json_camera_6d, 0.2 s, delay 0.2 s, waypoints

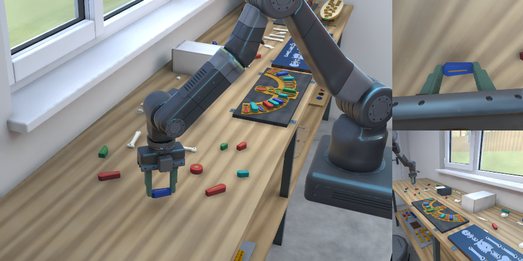R -90 149 1401, -3 89 46, 94 -12 31, 51. Base. Camera 833, 3 -88 -47
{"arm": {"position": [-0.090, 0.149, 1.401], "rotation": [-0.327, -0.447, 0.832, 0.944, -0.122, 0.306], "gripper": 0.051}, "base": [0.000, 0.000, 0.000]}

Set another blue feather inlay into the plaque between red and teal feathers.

{"arm": {"position": [-0.044, 0.075, 1.449], "rotation": [-0.446, -0.428, 0.786, 0.894, -0.178, 0.411], "gripper": 0.042}, "base": [0.000, 0.000, -0.001]}
